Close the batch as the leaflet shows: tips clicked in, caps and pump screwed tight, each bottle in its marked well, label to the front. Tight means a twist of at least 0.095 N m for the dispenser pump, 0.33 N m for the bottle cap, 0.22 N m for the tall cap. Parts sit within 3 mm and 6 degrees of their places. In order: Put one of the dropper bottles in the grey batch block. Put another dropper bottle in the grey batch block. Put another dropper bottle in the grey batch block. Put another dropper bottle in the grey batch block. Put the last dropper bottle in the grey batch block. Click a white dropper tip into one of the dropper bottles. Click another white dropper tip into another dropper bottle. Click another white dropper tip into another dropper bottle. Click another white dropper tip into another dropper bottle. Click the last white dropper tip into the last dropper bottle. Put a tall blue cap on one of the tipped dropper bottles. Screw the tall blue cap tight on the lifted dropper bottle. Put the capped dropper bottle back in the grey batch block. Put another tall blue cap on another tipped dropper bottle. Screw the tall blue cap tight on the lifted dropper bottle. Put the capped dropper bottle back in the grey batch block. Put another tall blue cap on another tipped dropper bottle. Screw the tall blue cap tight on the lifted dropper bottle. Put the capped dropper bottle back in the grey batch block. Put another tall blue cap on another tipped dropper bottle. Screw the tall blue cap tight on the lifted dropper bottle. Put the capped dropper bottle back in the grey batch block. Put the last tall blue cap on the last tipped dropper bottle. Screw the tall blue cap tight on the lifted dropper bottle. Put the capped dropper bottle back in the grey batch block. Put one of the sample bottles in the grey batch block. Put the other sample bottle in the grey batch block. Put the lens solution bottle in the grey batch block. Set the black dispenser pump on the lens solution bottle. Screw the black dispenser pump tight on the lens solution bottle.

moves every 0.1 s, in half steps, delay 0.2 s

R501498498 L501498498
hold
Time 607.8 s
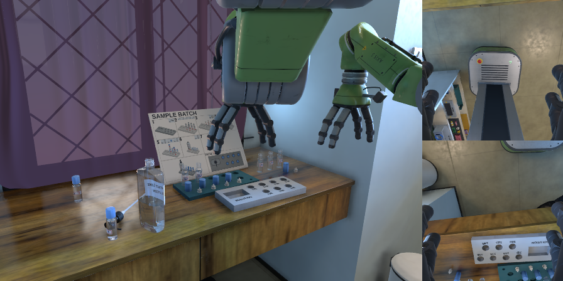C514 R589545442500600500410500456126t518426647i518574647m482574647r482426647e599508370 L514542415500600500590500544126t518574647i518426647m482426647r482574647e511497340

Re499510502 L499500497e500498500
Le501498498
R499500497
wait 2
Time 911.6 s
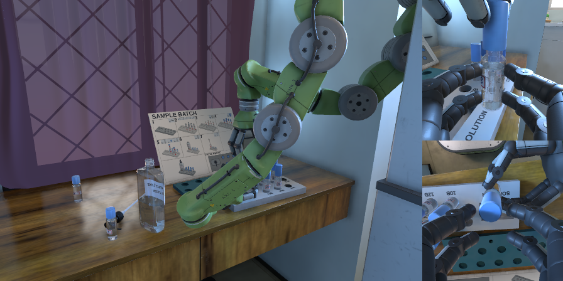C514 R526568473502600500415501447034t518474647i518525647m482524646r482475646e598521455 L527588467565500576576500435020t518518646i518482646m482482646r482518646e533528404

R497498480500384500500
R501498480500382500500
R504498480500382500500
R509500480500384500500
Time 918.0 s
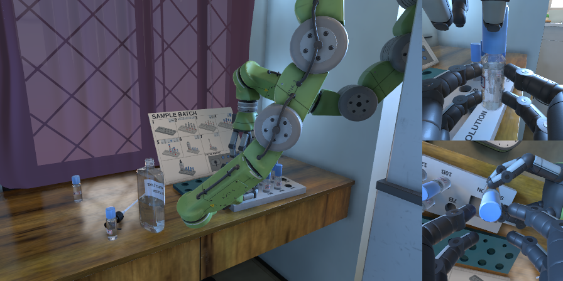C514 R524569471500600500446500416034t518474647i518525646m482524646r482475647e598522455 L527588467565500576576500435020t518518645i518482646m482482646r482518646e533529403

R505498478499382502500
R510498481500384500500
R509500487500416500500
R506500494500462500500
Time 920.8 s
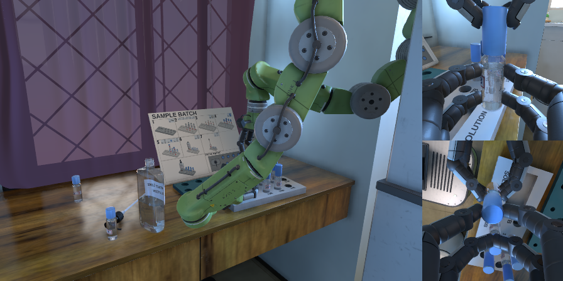C514 R532569471500600500435500576016t519484645i518516645m482505641r482496641e606520453 L527587467565500576576500435019t518517645i518483646m482482645r482517645e533529403

R501498480500618500500
R501498482499610502500t499526486i500463478m500474483r500526483
R501498489499570502500t500509497i500486495m500490496r500510496
R502498496500528500500t500499500i500500501m500500501r500500501
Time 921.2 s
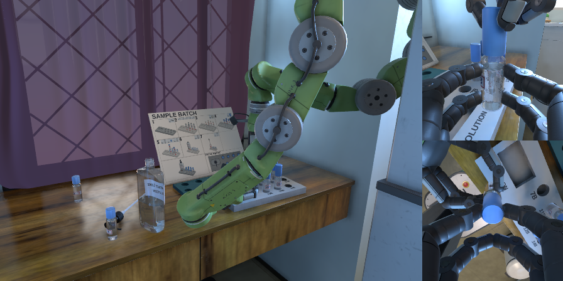C514 R533569468500600500514500599016t519484645i518516645m482505641r482496641e607517452 L527587468565500576576500435019t518517645i518483646m482482645r482517645e533529403

Ri500501500m500501500r500499500
Rt500499499i500502499m500501499r500499499
Rt500499499i500502499m500501499r500499499
Rt500495500i500505500m500508501r500492501
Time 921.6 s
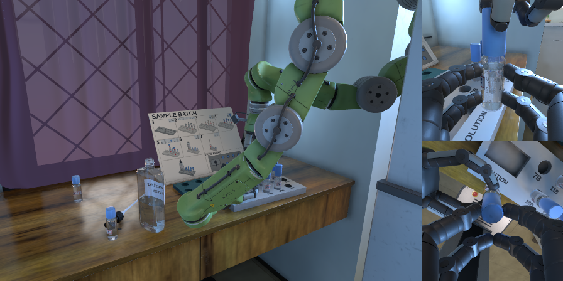C514 R533569467500600500545500589020t519482646i518518647m482507643r482494643e608515452 L527588467565500576576500435019t518517645i518483646m482482645r482517645e533529403

Rt500493501i500506501m500512503r500487503
Rm500513504r500486504
Rt500498501m500510503r500489503
Rm500507502r500493502
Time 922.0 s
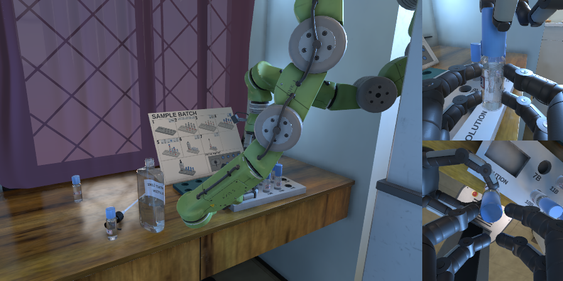C514 R533569467500600500544500590029t519477646i518522646m482513643r482487643e608515452 L527588468565500576576500435019t518517645i518482646m482482645r482517645e533529403

hold
R503500499499492502500
R503498506499452502500
R506498514500410500500m500501500r500499500e498514504
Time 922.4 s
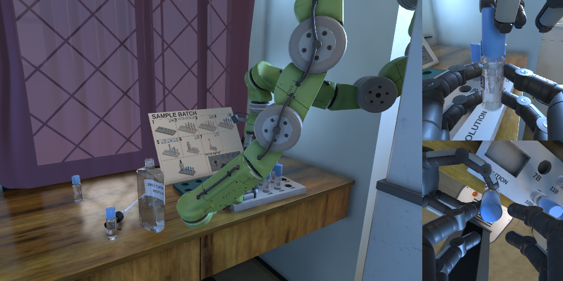C514 R533569467500600500544500590034t519475647i518525647m482523646r482477646e608515452 L527588467565500576576500435019t518517645i518482646m482482645r482517645e533529403

R504498518500388500500e494518506 Le497498501
R501500519500382500500
R495498518500382500500
R491500516500382500500
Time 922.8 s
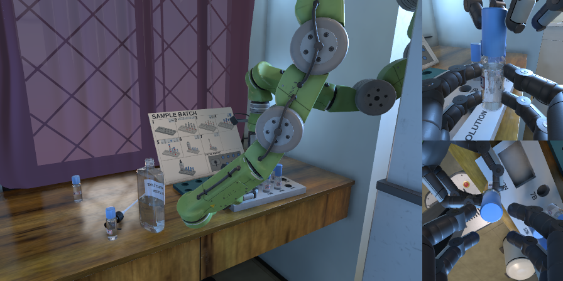C514 R533569469500600500493500600034t519475647i518525647m482525646r482476647e607518453 L527588467565500576576500435019t518517645i518482646m482482645r482517645e534529403

R486498513500384500500
R485498510500384500500
R486498506500382500500
R485498503499382502500
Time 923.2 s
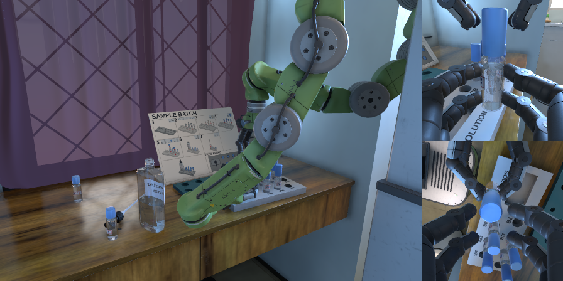C514 R531569473500600500420501560034t519475647i518525647m482525646r482475647e604519454 L527588468565500576576500435019t518517645i518482646m482482645r482517645e533528404

R483498498499382502500
R482498495500382500500e481510501 Le500498500
R483498489502382501500
R487498486500382500500
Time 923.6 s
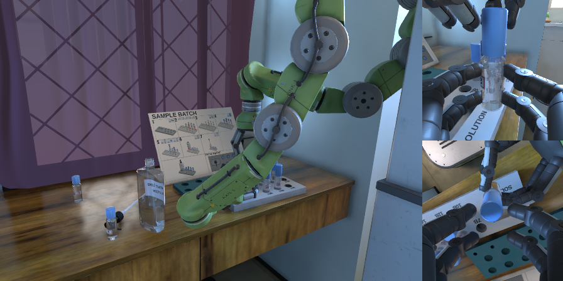C514 R527569474500600499402500480034t519475647i518525647m482525646r482475647e601520455 L527588467565500576576500435019t518517645i518482646m482482645r482517645e533528404

R491498484500382500500
R494500481500384500500
R498500478499384502500
R502500479500382500500
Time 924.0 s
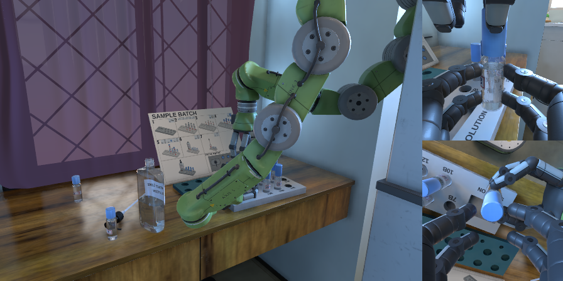C514 R524569471501600500451500413034t519475647i518525647m482525646r482475647e597521455 L527588467565500576576500435019t518517645i518482646m482482645r482517645e533528404

R506498480500382500500
R509498482500390500500
R508498489500430500500
hold
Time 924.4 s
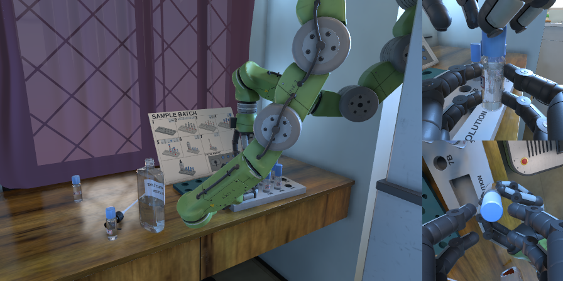C514 R524569467500600500533500406034t519475647i518525647m482525646r482475647e598522453 L527588467565500576576500435019t518517645i518482646m482482645r482517645e533528404

R501498498500496500500
hold
R503500499t500503500i500497500m500498500r500503500
R504500500t500509500i500492500m500492500r500508500
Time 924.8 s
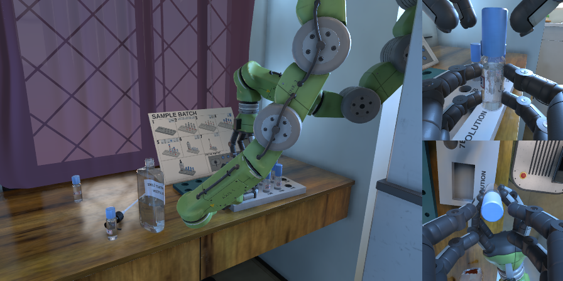C514 R524569465500600500561500420034t519475647i518525647m482525646r482475647e598523453 L527588467565500576576500435019t518517645i518482646m482482645r482517645e533528404

R506500501499500502500t500512500i500488500m500488500r500512500
Rt500503500i500495500m500495500r500505500
R504498500500506500500t500512495i500483493m500484494r500517493
R500500504500540500500t500527485i500462477m500466479r500534479
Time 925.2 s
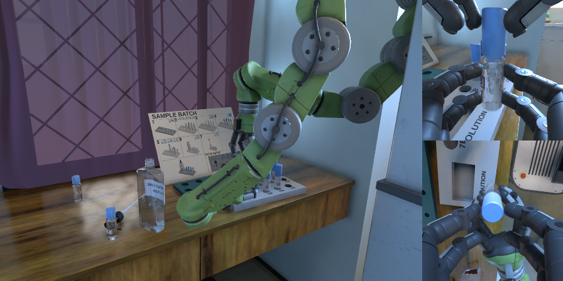C514 R524569466500600500561500420021t519482647i518519647m482519647r482481647e599523453 L527588467565500576576500435019t518517645i518483646m482482645r482517645e533528404

R496500512500578500500t499539473i500450460m500454462r500546462
R499498515500598500500t500539473i500450460m500463469r500537469
R500498516500602500500t500539473i500449459m500462469r500537470
R503498515500602500500t501539474m500462470e500500504
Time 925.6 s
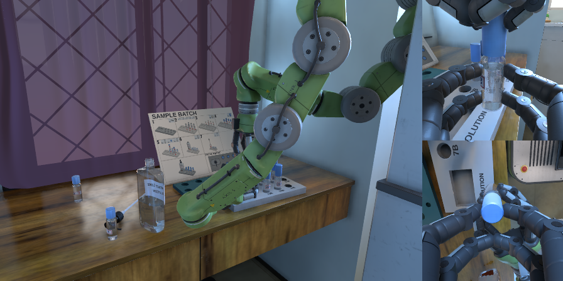C514 R524569467500600500537500407016t519484646i518516646m482505641r482496640e598522453 L527587467565500576576500435019t518517645i518483646m482482645r482517645e533528404

R507498513500596500500i500448459
R507498508502562501500 Lt500469483i500545469m500545469r500457472
R504496502502524501500
hold
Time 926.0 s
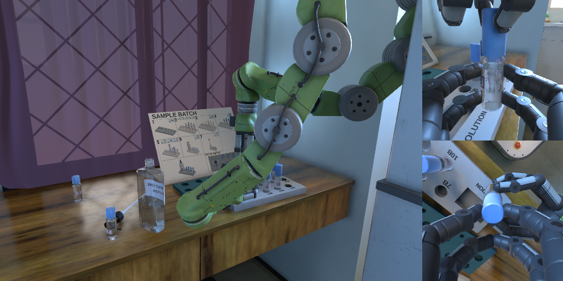C514 R524569470500600500466500406016t518485645i518517646m482505641r482496640e598522454 L527588467565500576576500435019t518517645i518482646m482482645r482517645e534529403

hold
R504498502500512500500
R504498502500520500500 Lt500470483i500546468m500546467r500458473
R504498502500516500500
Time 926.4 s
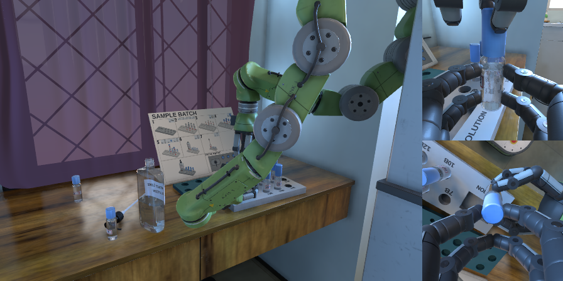C514 R524569470500600500457500410016t518485645i518517646m482505641r482496640e598521454 L527587467566500575575500434019t518517644i518482646m482482646r482516645e533529404

hold
hold
hold
R501498494500470500500t501537477i499450462m500464472r500535473
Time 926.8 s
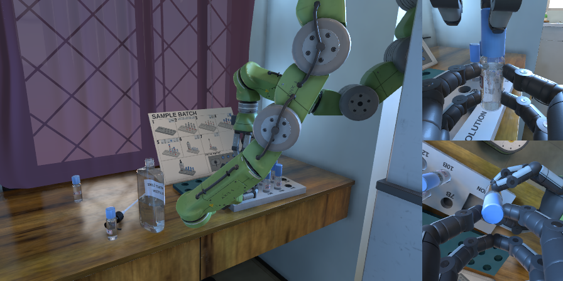C514 R524569471500600500450500414016t517485645i518517646m482505641r482496640e598521455 L527587467566500575575500434019t518516644i518482646m482481646r482516644e533529404

R499498490500442500500t501535478i499451464m500466474r500534475 Lt500477489i500538478m500538478r500467483
R499498493500454500500t501535479i499452466m500467475r500533476 Lt500492497i500514495m500514495r500488496
R502498496500482500500t501534480i499453467m500467476 Lt500501500i500499500m500499500r500499500
Ri499453468m500468477r500532477 Lr500500499
